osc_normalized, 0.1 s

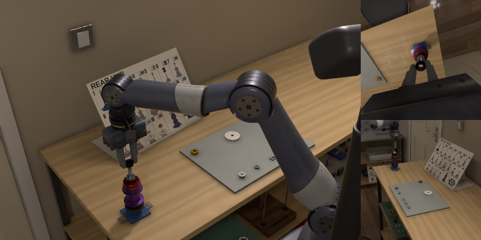R 510 316 202, -1 0 -100, -1 100 0, 27. Base. Camera -347 741 938, 69 -49 -54, -60 -80 -4

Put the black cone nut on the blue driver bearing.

[-0.002, 0.003, -0.025, 0.000, 0.000, 0.000, 1.00, 0.000, 0.000, 0.000]
